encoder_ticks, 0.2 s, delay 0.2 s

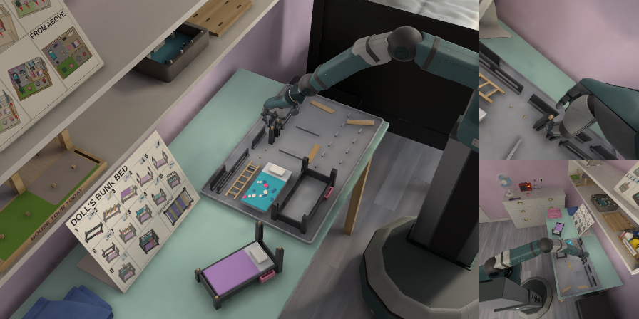R joints 81 71 68 4 9, 188 -700 108, 9 0 -100, 3 -100 0, 19, tips 15 23 124, 16 70 125, 6 44 74. Torso joints 757. Base. Camera 1439 -41 1508, -56 -36 -75, -53 85 -1
2972,2857,2817,2094,2149,19,15,23,124,16,70,125,6,44,74,757,0,0,2048

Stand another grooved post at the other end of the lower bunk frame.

2972,2909,2778,2080,2149,19,15,23,124,15,70,125,6,44,74,757,0,0,2048
